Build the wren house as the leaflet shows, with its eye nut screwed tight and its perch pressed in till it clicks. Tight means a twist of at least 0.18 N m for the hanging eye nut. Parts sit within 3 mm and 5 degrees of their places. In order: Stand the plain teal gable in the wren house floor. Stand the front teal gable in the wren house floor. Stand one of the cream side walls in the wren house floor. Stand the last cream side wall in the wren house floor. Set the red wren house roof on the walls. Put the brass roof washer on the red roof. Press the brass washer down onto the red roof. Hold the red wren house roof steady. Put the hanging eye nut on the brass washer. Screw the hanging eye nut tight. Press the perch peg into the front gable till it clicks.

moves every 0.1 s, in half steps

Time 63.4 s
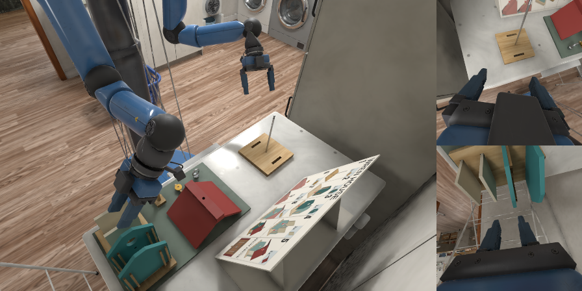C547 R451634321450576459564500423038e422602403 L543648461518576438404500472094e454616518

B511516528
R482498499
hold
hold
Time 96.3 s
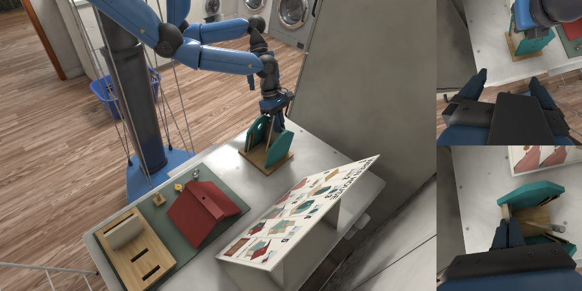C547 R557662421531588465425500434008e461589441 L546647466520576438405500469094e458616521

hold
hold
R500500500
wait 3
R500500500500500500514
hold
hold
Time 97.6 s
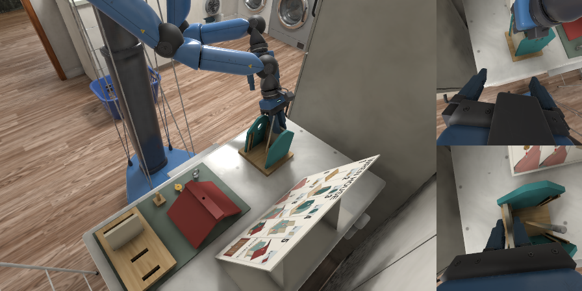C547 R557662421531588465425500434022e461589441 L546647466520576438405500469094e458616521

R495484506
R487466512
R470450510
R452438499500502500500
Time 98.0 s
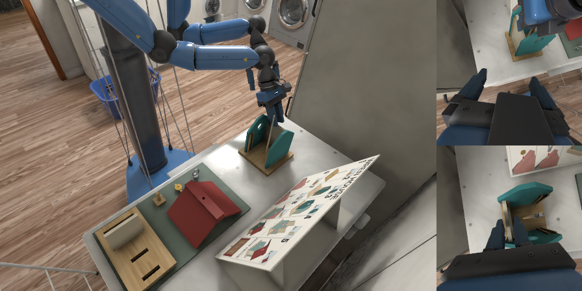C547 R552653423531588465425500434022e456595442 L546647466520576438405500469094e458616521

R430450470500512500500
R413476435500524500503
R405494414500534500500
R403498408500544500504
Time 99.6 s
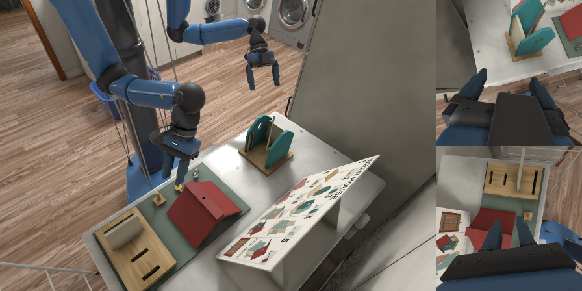C547 R467646352476589461415500553033e420612423 L546647466520576438405500469094e458616521

R403500415498544501500
R403500415498540501503
R412510424498528501500
R425526434498516501500
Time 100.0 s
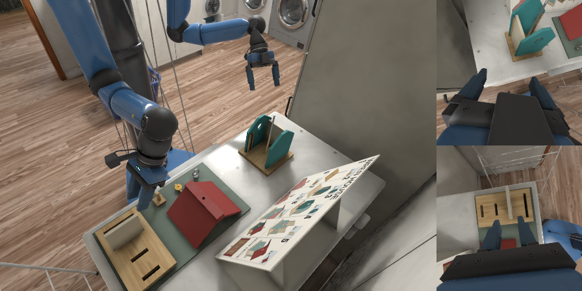C547 R447648335466589468431500573036e417611416 L546647466520576438405500469094e458616521

R448530452498508501500
R470528470
R485520486
R495508496
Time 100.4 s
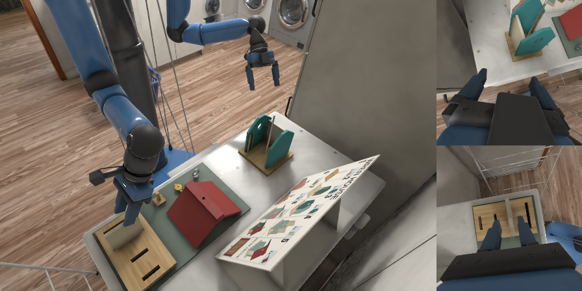C547 R441654330465588468433500574036e415611413 L546647466520576438405500469094e458616521

R499502498500500500500
hold
hold
R496508498
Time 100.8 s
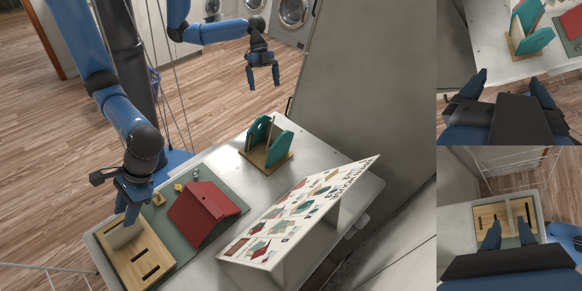C547 R441654330465588468433500574036e415611413 L546647466520576438405500469094e458616521

R491520494
R487528490
R485534486
R486532488
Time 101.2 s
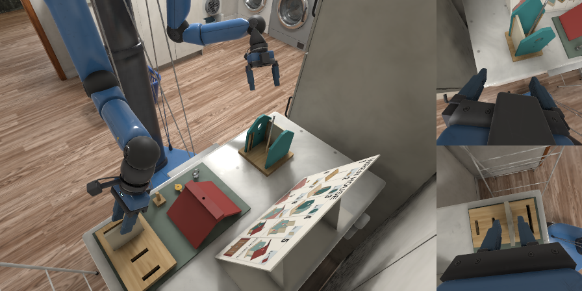C547 R438661327465588469433500574036e415611413 L546647466520576438405500469094e458616521

R488526491500502500500
R494516495
hold
hold
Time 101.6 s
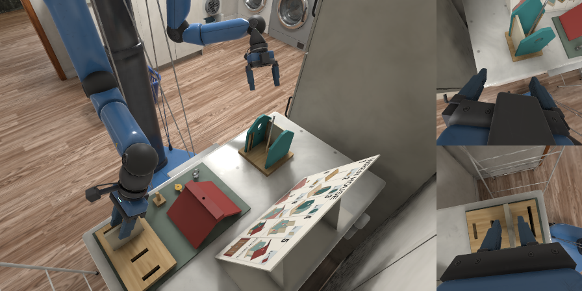C547 R437664326465588469434500575036e414610412 L546647466520576438405500469094e458616521

R501498502500498500464
hold
hold
hold
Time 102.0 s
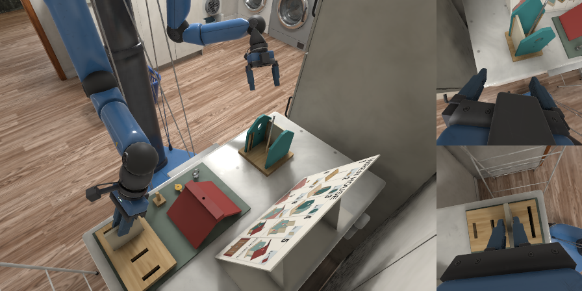C547 R437663326465588469433500574012e414610412 L546647466520576438405500469094e458616521

hold
hold
hold
hold
R500482500
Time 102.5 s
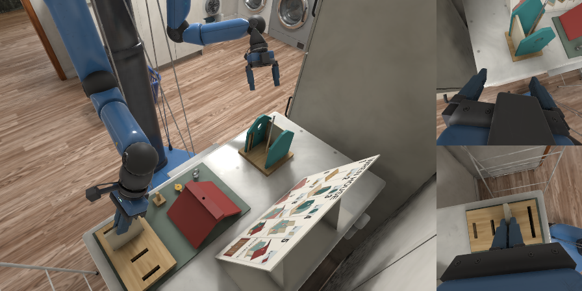C547 R437663326465588469433500574008e414610412 L546647466520576438405500469094e458616521

R500460500
R504438502
R512424509
R532418529500498500500
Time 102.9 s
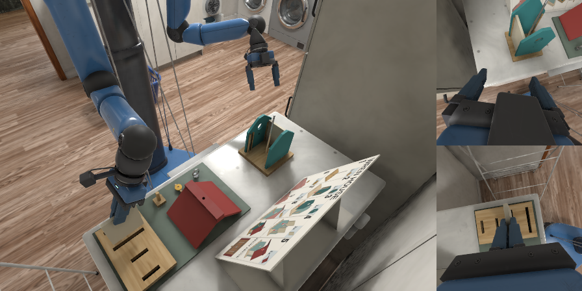C547 R439649328466588468433500574008e415610412 L546647466520576438405500469094e458616521

R555420549500494500500
R573432563501482502500
R586448570501466502500
R593466573500452500500
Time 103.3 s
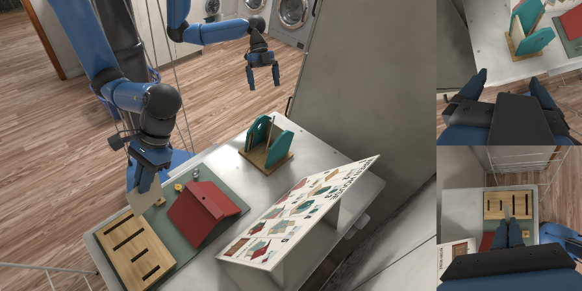C547 R456635342472588462420500559008e419610416 L546647466520576439405500469094e458616521

R596476573500444500500
R598480573500442500500
R600482575502440499500
R601484577502440499500
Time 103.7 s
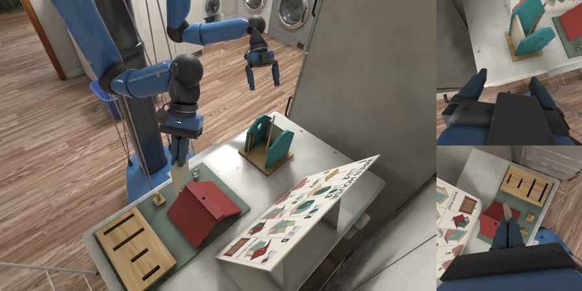C547 R478630358491588454402500519008e421612423 L546647466520576439405500469094e458616521

R602484575500440500500
R604482577500440500500
R602482578502440499500
R602482578502440499500
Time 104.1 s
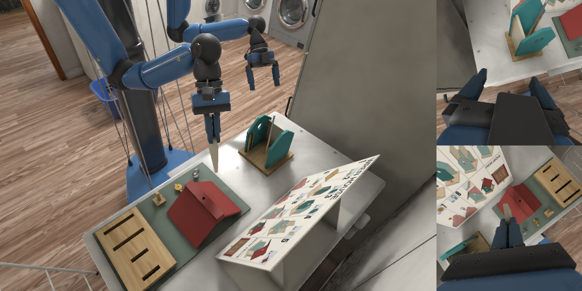C547 R501626375512588455404499474008e426611428 L546647466520576439405500469094e458616521

R602482578500440500500
R602482578500442500500
R602484578502448499500
R593490573502464499500
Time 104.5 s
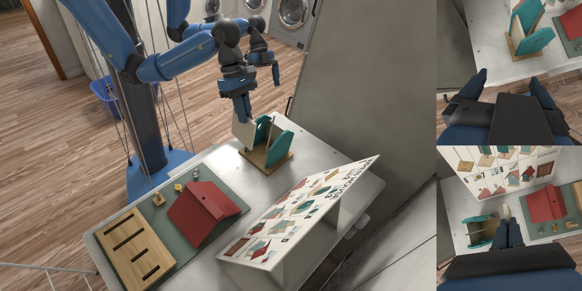C547 R523623392528588463422499438008e435607430 L546647466520576439405500469094e458616521

R582500565502480499500
R569516558
R556530548
R538532534499498498500
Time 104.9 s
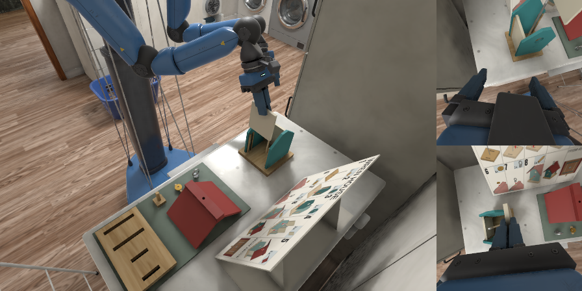C547 R537627404531589465425499433008e444603434 L546647466520576439405500469094e458616521

R523526520
R510514510
R502504503
hold
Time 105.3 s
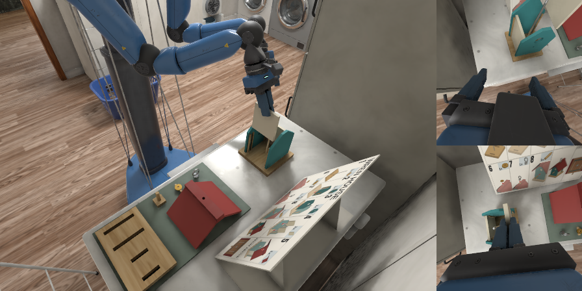C547 R539630406531588465426500433008e445602435 L546647466520576438405500469094e458616521

hold
hold
R500504500503502500500
R500508497503504500500
R500508497501502502500
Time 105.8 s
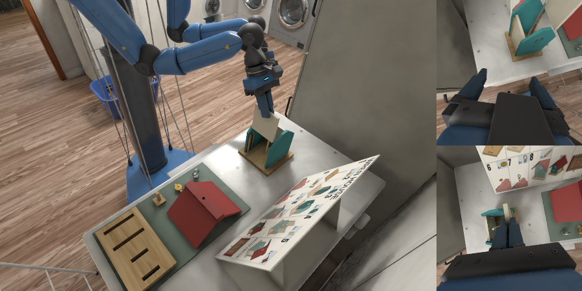C547 R539631405530589465425500434008e445602435 L546647466520576438405500469094e458616521

R500508500
R498510501
R498510501
R500510500
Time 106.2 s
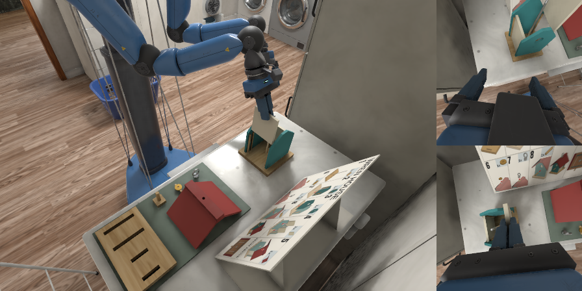C547 R539633405530589466425500434008e445602435 L546647466520576438405500469094e458616521

R500510500
R498508501
R498508501
R500510500
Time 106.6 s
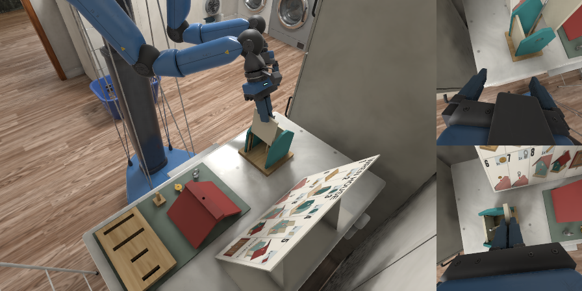C547 R539636405530589466425500434008e445603435 L546647466520576438405500469094e458616521

R500510500
R500510500
R500508500
R500508500
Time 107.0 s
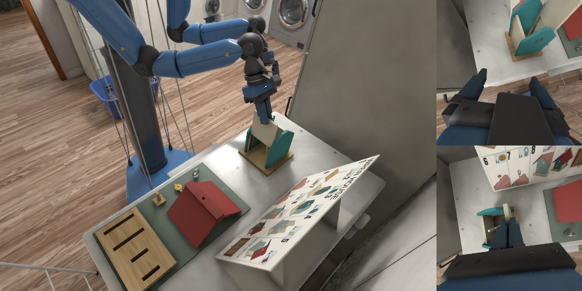C547 R539638405530589466425500434008e444603435 L546647466520576438405500469094e458616521

R498508501
R498510501
R500510500
hold
